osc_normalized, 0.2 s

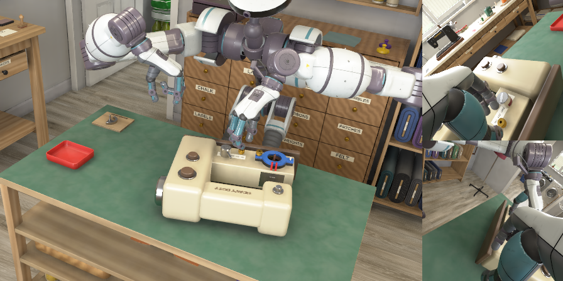R 690 -91 212, 0 0 -100, -27 96 0, 26, tips 21 26 153, 22 90 154, 9 54 93. L 693 180 151, 1 1 -100, -96 29 -1, 30, tips 21 -33 153, 33 -83 154, 9 -83 155. Base. Camera 1873 537 874, -80 -31 -52, -41 91 8

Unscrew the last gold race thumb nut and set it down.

[0.000, 0.000, 0.000, 0.000, 0.000, 0.000, 0.56, 0.000, 0.000, 0.000, 0.000, 0.000, 0.000, 0.000, 0.000, 0.000, 0.000, 0.018, 0.035, -0.006, 0.002, -0.470, 0.50, 0.000, 0.000, 0.000, 0.000, 0.000, 0.000, 0.000, 0.000, 0.000, 0.000, 0.000, 0.000]
